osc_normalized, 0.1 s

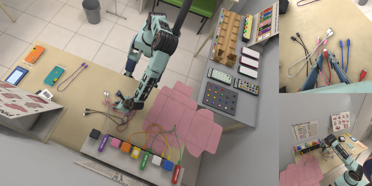R 521 -71 37, -8 -50 -86, -98 18 -1, 22. Base. Camera 819 102 1105, -38 -4 -92, -34 93 10

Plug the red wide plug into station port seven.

[0.003, -0.001, -0.013, 0.000, 0.000, 0.000, 0.68, 0.000, 0.000, 0.000]
